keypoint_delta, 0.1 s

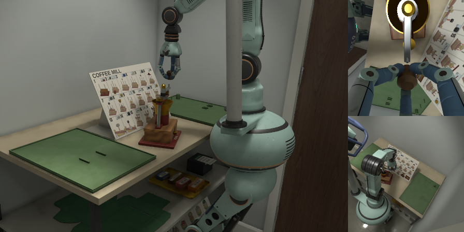R -1 302 1453, 1 100 2, -72 -1 70, 13, tips 0 -12 146, 13 8 145, -14 8 146. Base. Camera 563, 2 32 95, 100 -6 0

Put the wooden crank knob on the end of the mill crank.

R499505499492499508509499491t500509495i488494493m515492492 B500500500
